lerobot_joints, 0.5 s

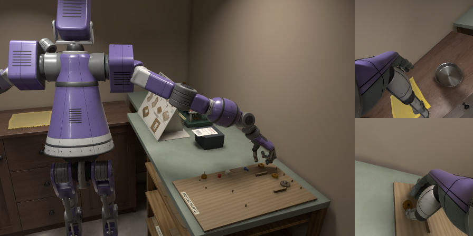R joints 119 137 -120 47 70 -36 37, -211 -797 47, 0 0 -100, -33 -94 0, 32, tips 15 23 124, 23 70 125, 6 70 125, -10 40 66. L joints 68 42 -41 116 44 -98 48, 496 175 245, 0 0 -100, -100 0 0, 96, tips 15 12 123, 21 -106 124, 4 -106 125, -13 -107 122. Torso joints 515. Base. Camera -1251 -187 725, 90 -18 -39, -18 -98 4
{"right_j1.pos": 119.4, "right_j2.pos": 137.1, "right_j3.pos": -119.7, "right_j4.pos": 47.5, "right_j5.pos": 70.5, "right_j6.pos": -35.5, "right_j7.pos": 37.2, "right_grip.pos": 33, "right_thumb_x.pos": 15.2, "right_thumb_y.pos": 23.4, "right_thumb_z.pos": 124.1, "right_index_x.pos": 23.4, "right_index_y.pos": 70.1, "right_index_z.pos": 125.0, "right_middle_x.pos": 6.4, "right_middle_y.pos": 70.0, "right_middle_z.pos": 125.2, "right_ring_x.pos": -9.9, "right_ring_y.pos": 40.1, "right_ring_z.pos": 66.1, "left_j1.pos": 68.1, "left_j2.pos": 42.5, "left_j3.pos": -40.8, "left_j4.pos": 116.3, "left_j5.pos": 44.1, "left_j6.pos": -98.3, "left_j7.pos": 47.6, "left_grip.pos": 100, "left_thumb_x.pos": 15.0, "left_thumb_y.pos": 12.0, "left_thumb_z.pos": 123.1, "left_index_x.pos": 21.1, "left_index_y.pos": -105.7, "left_index_z.pos": 124.2, "left_middle_x.pos": 4.0, "left_middle_y.pos": -106.2, "left_middle_z.pos": 125.3, "left_ring_x.pos": -12.5, "left_ring_y.pos": -106.9, "left_ring_z.pos": 121.5, "t1.pos": 515.3, "forward.pos": 0.0, "left.pos": 0.0, "turn_left.pos": 0.0}

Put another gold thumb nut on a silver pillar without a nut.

{"right_j1.pos": 124.2, "right_j2.pos": 136.0, "right_j3.pos": -122.3, "right_j4.pos": 42.7, "right_j5.pos": 70.3, "right_j6.pos": -33.7, "right_j7.pos": 34.7, "right_grip.pos": 32, "right_thumb_x.pos": 15.1, "right_thumb_y.pos": 23.5, "right_thumb_z.pos": 124.1, "right_index_x.pos": 23.8, "right_index_y.pos": 69.7, "right_index_z.pos": 124.9, "right_middle_x.pos": 6.5, "right_middle_y.pos": 70.1, "right_middle_z.pos": 125.2, "right_ring_x.pos": -9.8, "right_ring_y.pos": 39.9, "right_ring_z.pos": 65.7, "left_j1.pos": 68.1, "left_j2.pos": 42.5, "left_j3.pos": -40.8, "left_j4.pos": 116.3, "left_j5.pos": 44.1, "left_j6.pos": -98.3, "left_j7.pos": 47.6, "left_grip.pos": 100, "left_thumb_x.pos": 15.0, "left_thumb_y.pos": 12.0, "left_thumb_z.pos": 123.1, "left_index_x.pos": 21.1, "left_index_y.pos": -105.7, "left_index_z.pos": 124.2, "left_middle_x.pos": 4.0, "left_middle_y.pos": -106.2, "left_middle_z.pos": 125.3, "left_ring_x.pos": -12.6, "left_ring_y.pos": -106.9, "left_ring_z.pos": 121.5, "t1.pos": 515.3, "forward.pos": 0.0, "left.pos": 0.0, "turn_left.pos": 0.0}
